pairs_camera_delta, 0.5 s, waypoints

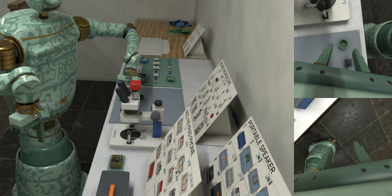R -354 142 1013, -3 90 44, -45 39 -80, 53. L -106 9 1622, -16 99 1, -93 -15 33, 51. Base. Camera 826, 3 -90 -44

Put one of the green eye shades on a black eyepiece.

R: position x=+0 y=+0 z=+0 grip=+1 | L: position x=-6 y=+49 z=+18 rotation rx=-0.3 ry=-4.8 rz=+0.8 | base forward=+0 left=+0 turn_left=+0.0
